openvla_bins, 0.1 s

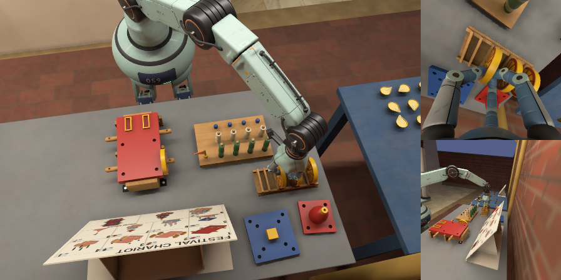R 226 95 944, 0 46 89, 99 -14 7, 7, tips 0 -18 147, 6 6 145, -6 6 144. Base. Camera 968, -1 -46 -89

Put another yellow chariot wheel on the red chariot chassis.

128 126 124 128 128 128 9 128 128 128 129 127 128 128 127 128 128 128 128
